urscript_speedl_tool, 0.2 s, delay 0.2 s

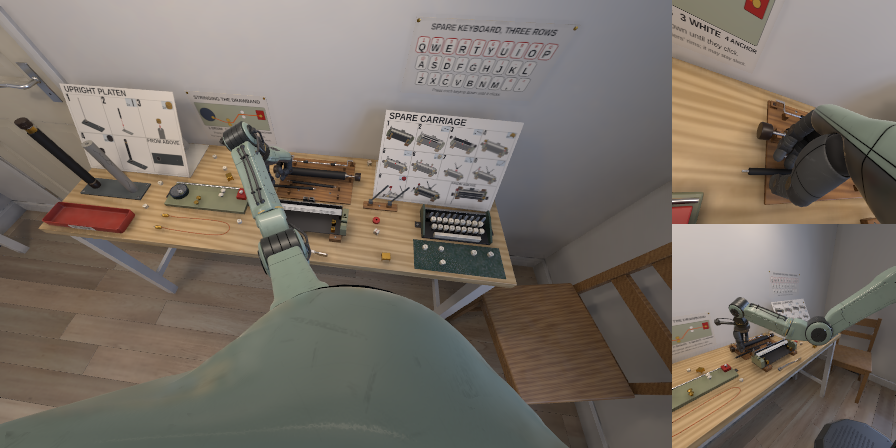R -218 697 649, -7 99 -11, 56 13 82, 19, tips 20 37 148, 31 75 150, 8 75 150, -14 48 80. Base. Camera 758, 0 84 54, 100 0 0

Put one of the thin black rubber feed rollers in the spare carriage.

speedl(in_tool([0.040, -0.003, -0.001, -0.26, -0.04, -0.94]), a=5)
rq_move(213)
set_thumb([0.000, 0.000, 0.000])
set_index([0.000, 0.000, 0.000])
set_middle([0.000, 0.000, 0.000])
set_ring([0.000, 0.000, 0.000])
set_base([0.000, 0.000, 0.00])
